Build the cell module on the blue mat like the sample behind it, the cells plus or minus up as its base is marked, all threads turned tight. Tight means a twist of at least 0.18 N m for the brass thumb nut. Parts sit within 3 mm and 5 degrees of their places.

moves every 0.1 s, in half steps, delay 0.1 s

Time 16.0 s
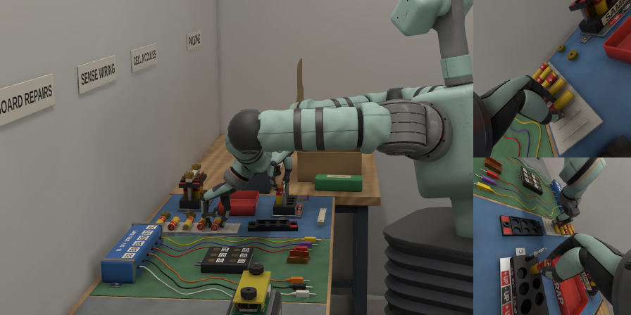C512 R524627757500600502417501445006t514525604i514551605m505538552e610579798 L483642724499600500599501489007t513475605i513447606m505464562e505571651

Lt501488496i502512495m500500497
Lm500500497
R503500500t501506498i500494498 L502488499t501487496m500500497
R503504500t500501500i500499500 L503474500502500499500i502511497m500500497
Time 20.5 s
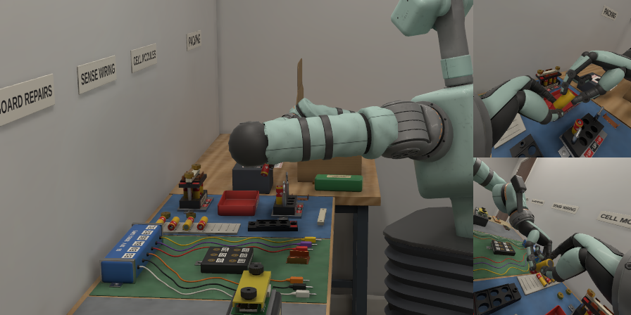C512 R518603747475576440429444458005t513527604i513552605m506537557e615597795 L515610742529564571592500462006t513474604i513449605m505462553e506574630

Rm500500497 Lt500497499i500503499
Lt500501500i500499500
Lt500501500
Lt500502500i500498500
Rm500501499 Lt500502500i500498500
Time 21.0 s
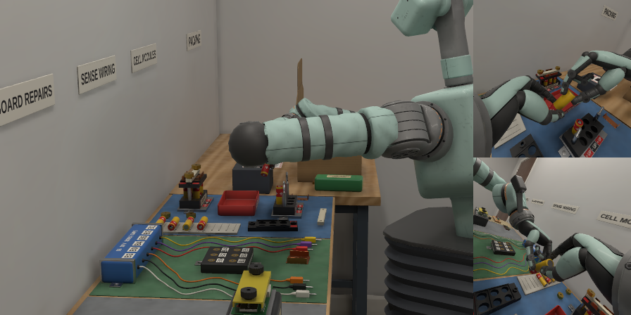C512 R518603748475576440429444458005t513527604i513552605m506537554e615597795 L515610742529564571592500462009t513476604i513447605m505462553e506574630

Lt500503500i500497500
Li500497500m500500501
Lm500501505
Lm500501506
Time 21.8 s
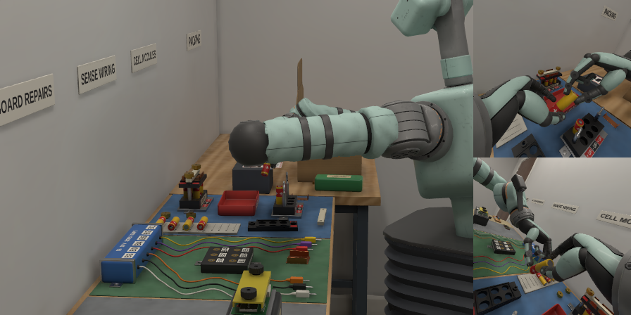C512 R519604749476577441428445457005t513527604i513552605m506538553e616597796 L515608740530564571592500462015t512480604i513441605m505464560e506572628

R521498542532502486500 L444498452470492507500
R519500538540504483500 L426522458458488511500e502454506
R518508534543506481500 L414542464448484514500e494470529
R515520526544504479500 L412550468444482515500e490488547
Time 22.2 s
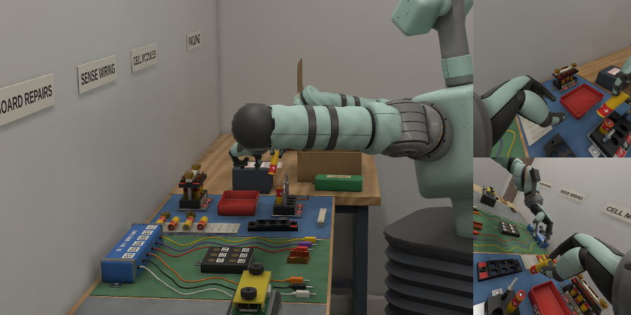C512 R523605759482590461423463449005t513527604i513552605m506538553e618586801 L502609730522578558595498468016t512480604i513440605m505464562e508562624

R509532518543504481500 L413554470444482515500e489500558
R506540508538504484500 L421552474446484515500e490504567
R503548498530504487500 L434552482450484513500
R502544496518502491500 L456546495458486511500
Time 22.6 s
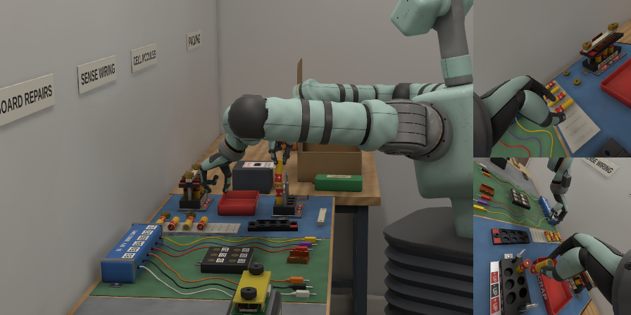C512 R525614764497600494417494444005t513527604i513552605m506538553e615576801 L480623722506598519598497483016t512480604i513440605m505464562e506561638

R502536499508500497500 L478540507470490510500
R503520500 L493522508483496508500
hold
L503496500
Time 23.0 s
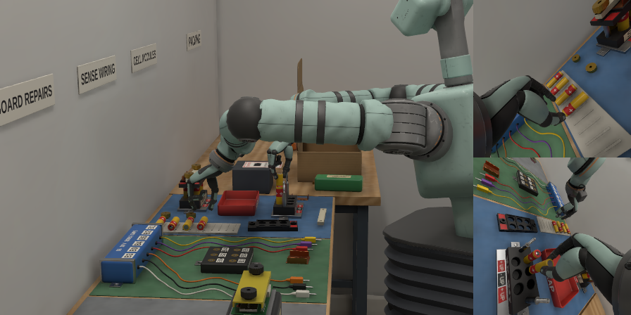C512 R525621764499600500417499444005t513527604i513552605m506538553e614578800 L475631722501600501599499489016t512480604i513440605m505464562e505564647

hold
R503498498502500499500 L503500500
R502500496503500498500 L500512507
R502502496506500495500 L498524517
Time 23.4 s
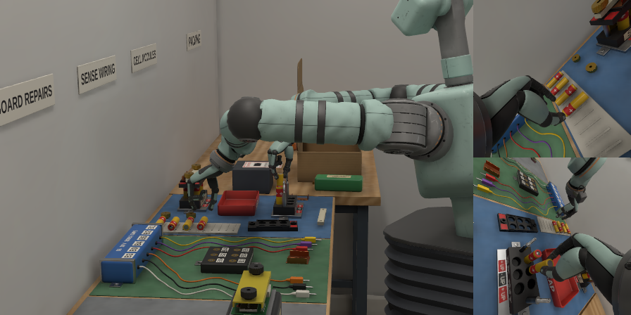C512 R525621764500600500417500444005t513527604i513552605m506538553e614577800 L475631722500600500599500489016t512480604i513440605m505464562e505564647

R502504496 L498534517
R502506496 L500540513t500498500i500503500
R503510498 L500530507t500497500
R503514498 L501518502t501493499i501507499m500500498
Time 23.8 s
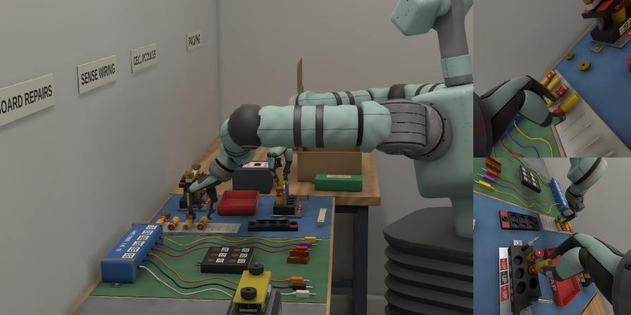C512 R525623764502600503417503445005t513527604i513552605m506538553e612577800 L474638726500600500599500489015t512480604i513441605m505464562e506569652

R502514499 L504510499t500496500i500504500m500499500
R503512500 L503504498t500496500i500504500
Li500503500
Lt500501500i500501500
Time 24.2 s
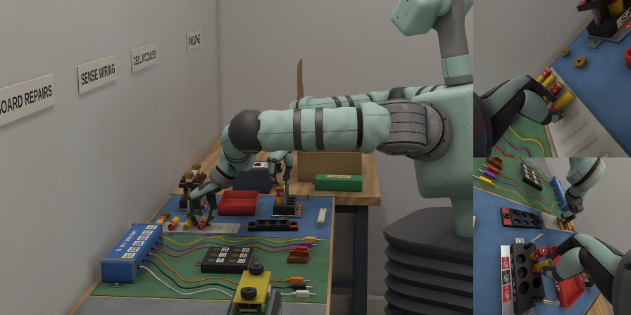C512 R525627764502600503417503444005t513527604i513552605m506538553e612579799 L474642726500600500599500489008t513475604i513446605m505463561e506571652

Lt500496499i500505499
Lt501491497i501509497m500500497
R502498499t501509497i501492498 L502494499t501488496i501511496
R502502499t500503499i500497499 L502480499
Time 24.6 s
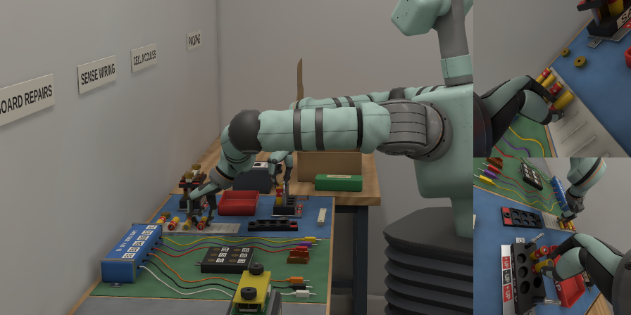C512 R525627764502600503417503444005t513527604i513552605m506538553e612580799 L474642726500600500599500489007t513475604i513448605m506463561e506571652

R503504498t500499500i500501500 L504466499t501488497i502511497m500500497
R503502498t500499500i500501500 L514458502504502499500
Rt500498500i500502500 L523456508512504496500m500500497
Rt500498500i500502500 L533456511519506496500
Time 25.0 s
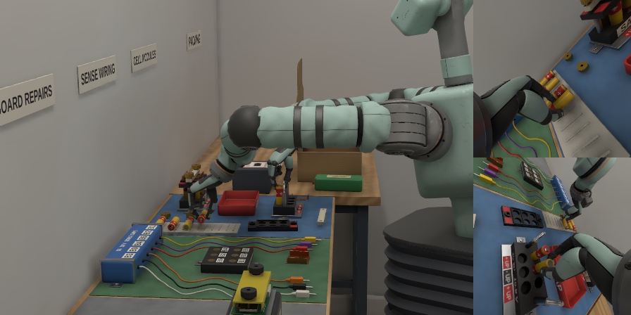C512 R525628763502600503417503444008t513525604i513554605m506538553e612580799 L475636726500600502599500488005t513474604i513448605m506463557e505568651

R502494499t500497500i500502500 L544458512525508494500i501512496m500500498e499482471
R502480499t500497500m500500502 L552458516531510492500
R503462500t500497500i500502500m500499505 L559460519536510491500m500500498
R500448497494500502500t500495500i500505500m500500505 L562464519537512490500
